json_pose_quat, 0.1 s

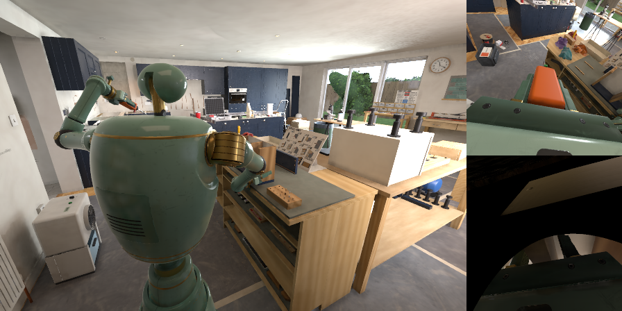R 618 -311 947, 62 -75 24, 77 64 2, 50. L 444 495 1355, 88 2 -48, 1 -100 -2, 42. Base. Camera -514 -424 1431, 91 27 -32, 28 -96 -1
{"right": {"position": [0.618, -0.311, 0.947], "rotation": [0.715, 0.267, 0.557, -0.328], "gripper": 0.050}, "left": {"position": [0.444, 0.495, 1.355], "rotation": [0.010, -0.860, 0.002, -0.509], "gripper": 0.042}, "base": [0.000, 0.000, 0.000]}

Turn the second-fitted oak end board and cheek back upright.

{"right": {"position": [0.617, -0.311, 0.972], "rotation": [0.715, 0.268, 0.557, -0.328]}, "left": {"position": [0.444, 0.495, 1.356], "rotation": [0.010, -0.860, 0.002, -0.510], "gripper": 0.032}}
